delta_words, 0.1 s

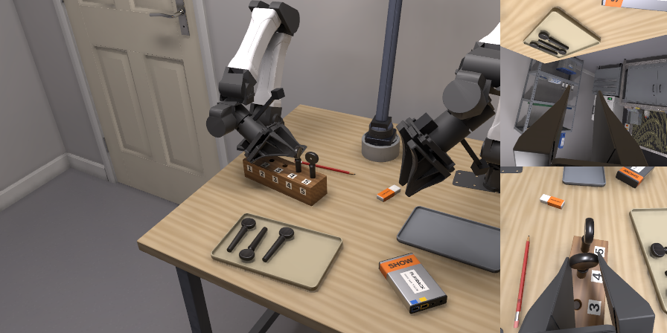R 39 663 1079, 65 56 -51, -46 -24 -85, 33. L 232 587 791, -77 64 -6, 9 0 -100, 32. Camera 779, -6 54 84, 99 11 0

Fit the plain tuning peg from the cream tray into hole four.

R open 41 L right 0 close 1
